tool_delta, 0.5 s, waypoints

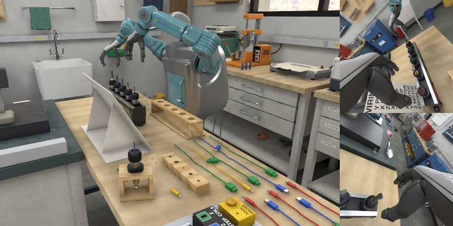R -348 272 1626, 0 100 -1, -100 0 -3, 70, tips 15 4 124, 24 89 125, 7 89 126. L -162 193 1305, 0 100 -1, 77 0 -64, 70, tips 15 -4 124, 24 -90 125, 6 -89 126. Base. Camera 521, 0 34 94, 100 0 0

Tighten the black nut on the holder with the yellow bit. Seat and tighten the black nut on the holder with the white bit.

R474504483501500435501t500500500i500500500m500500500 L475597524499501420499t500500500i500500500m500500500
